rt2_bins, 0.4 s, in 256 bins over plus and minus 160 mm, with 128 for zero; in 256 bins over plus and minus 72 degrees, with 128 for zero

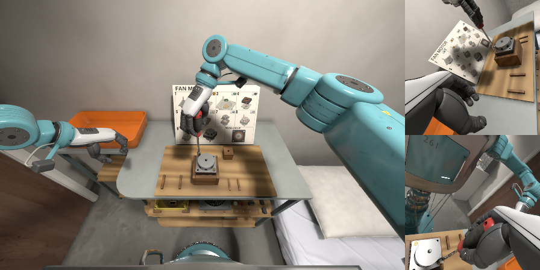R 457 20 264, -3 -3 -100, -68 73 0, 18, tips 16 28 124, 23 62 125, 6 61 124. L 398 287 202, -1 -1 -100, -76 64 0, 31, tips 15 -24 124, 24 -70 125, 6 -70 125. Base. Head 0 47. Camera 143 1 575, 68 0 -73, 0 -100 0

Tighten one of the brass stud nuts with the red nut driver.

0 131 128 130 128 127 49 247 128 128 128 128 128 128 128 128 128 128 128 128 128 128 128 174 128 128 128 128 128 128 128 128 128 128 128 128 128 128
